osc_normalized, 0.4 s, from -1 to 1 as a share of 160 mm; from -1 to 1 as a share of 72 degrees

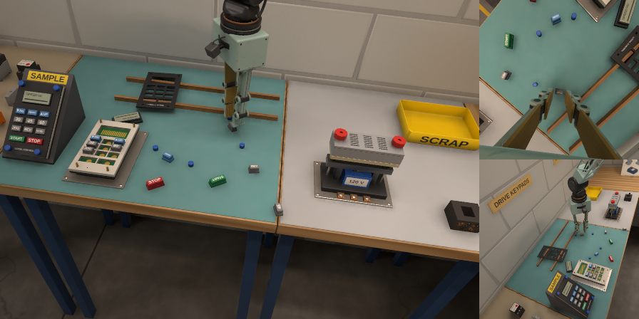R 763 -373 54, 0 0 -100, 81 59 0, 33. Camera -35 -448 669, 71 5 -70, 13 -99 6

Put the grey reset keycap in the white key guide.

[-0.001, 0.000, -0.061, 0.000, 0.000, -0.019, 0.62]
